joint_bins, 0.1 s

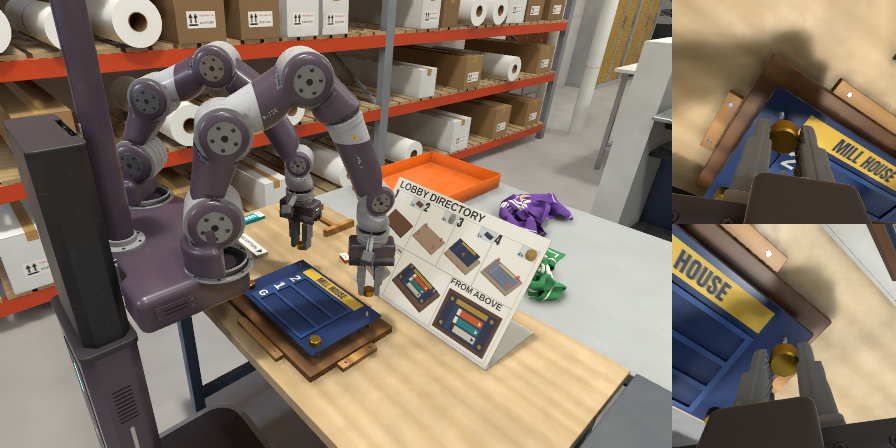R joints 25 11 36 109 0 24 -75, 344 -324 117, 0 0 -100, 77 -64 0, 24. L joints -42 23 29 96 0 32 65, 345 -72 117, 0 0 -100, 39 -92 1, 24. Torso joints 732. Base. Camera -257 -897 714, 58 67 -47, 76 -65 2

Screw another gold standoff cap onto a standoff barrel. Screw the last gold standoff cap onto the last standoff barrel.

128 131 130 127 128 125 127 0 128 130 129 127 128 126 128 4 128 128 128 128
